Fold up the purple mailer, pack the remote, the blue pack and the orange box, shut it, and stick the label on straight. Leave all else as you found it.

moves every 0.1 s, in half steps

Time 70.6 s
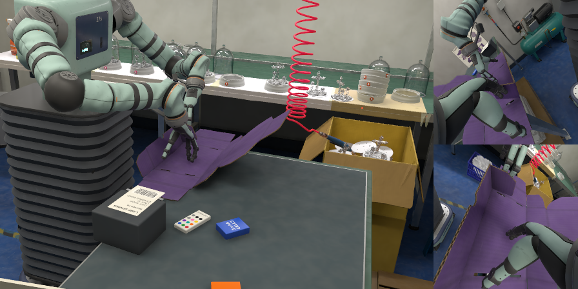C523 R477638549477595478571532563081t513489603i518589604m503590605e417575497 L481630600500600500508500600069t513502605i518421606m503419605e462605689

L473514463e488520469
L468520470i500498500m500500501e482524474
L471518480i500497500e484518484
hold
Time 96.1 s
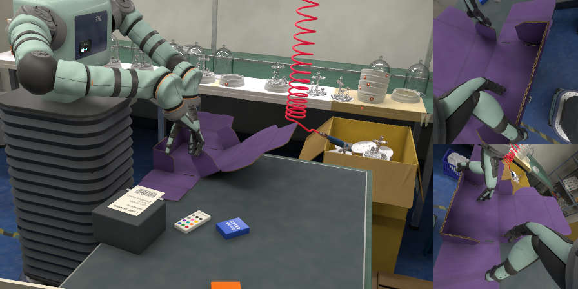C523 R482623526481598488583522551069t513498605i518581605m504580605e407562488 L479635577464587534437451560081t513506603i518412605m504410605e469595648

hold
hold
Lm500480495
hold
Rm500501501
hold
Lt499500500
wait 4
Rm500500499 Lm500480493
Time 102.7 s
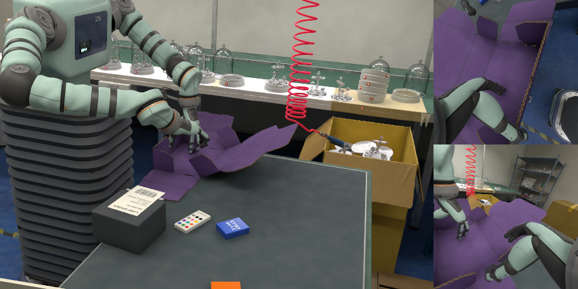C523 R486618528493584553598495521070t513498605i518581605m504581605e396570486 L479635577464587534437451560081t513507602i518412605m503410605e469595648

R516508500530518498500
R516510502530518498500
R516512502530518498500
R515514504530518498500
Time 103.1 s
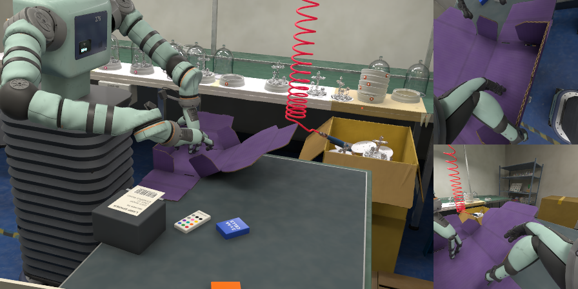C523 R490620529503570572599491505070t513498605i518581605m504581605e395579489 L479635577465587534437451560081t513507602i518412605m503410605e469595648

R515514504530518498500
R515514504530518498500
R515514506530518498500
R513514506530518498500 Lm501479494
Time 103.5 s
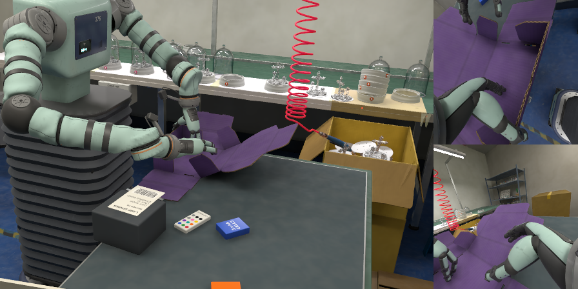C523 R493623530514551585599490490070t513498605i518581605m504581605e393589493 L479635577465587534437451560081t513507602i518412605m503410605e469595648

R513514506530518498500
R515514506530518498500e491558540
R515514506530518498500e492562546 Lt499499501
R511514507528518498500e490554544
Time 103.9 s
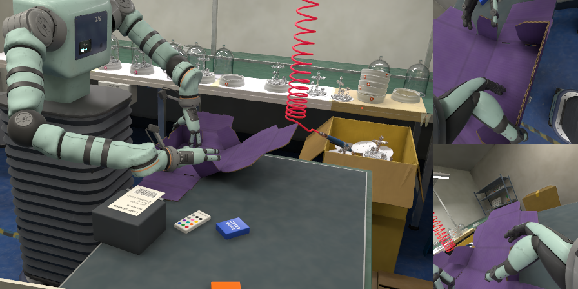C523 R496625531527530592596493474070t513498605i518581605m504581605e391601502 L479635577465587534437451560081t513507602i518412605m504410605e469595648

R493508509521512503500e480534527
R475502511511506505500e467514509
R467494513506502501500e464508501 L498512502503502504500m500479494
R467490513505498495500
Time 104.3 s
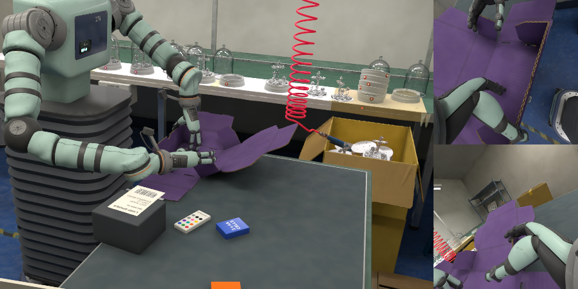C523 R492626533532520592595498468070t513498605i518581605m504581605e385606505 L479635577465587535437451560081t513508603i518412605m504410605e469595648

R467490513505498491500
R464494515503498492500
R462500517501498492500m500498501
R462504519499498492500m499498501
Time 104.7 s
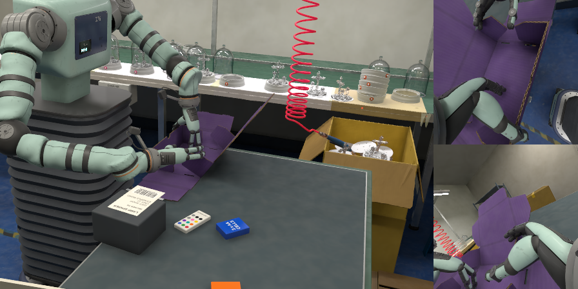C523 R484625536532516593595492469070t513498605i518581605m504582605e377609508 L479635577465587534437451561081t513508603i518412605m503410606e469595648

R466510519499498492500
R472516516499498494500m499497500 Lt500498500
R484516512
R493512507i500499500m498499500 Lm501480493
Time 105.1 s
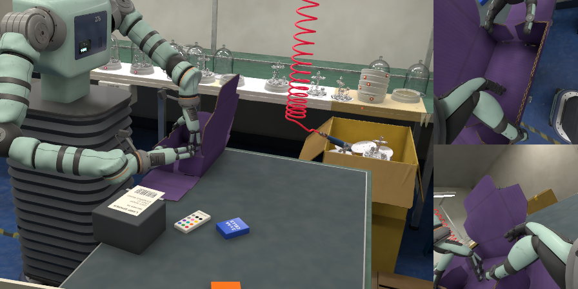C523 R478627539532516593594487469069t515499605i518581605m505581605e371613511 L479635577465587534437451561081t513506603i518412605m503410606e469595648

Rt498504500i499496501m499499500
Rt497508500i499493501m499497500
Lm501481494
Rt496502500i500498500
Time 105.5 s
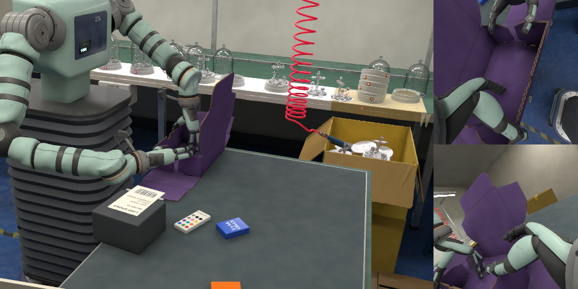C523 R477627540532516593594488470058t517506606i517575606m505579605e371613512 L479635577465587534437451561081t514506603i518412605m503410605e469595648

Rt496498500i500502500m498499500
Rt496496499m498500500
Rt496496499i500503499
Rt496496499 Lt499500500
Rt496496500i500502500 Lm501482495
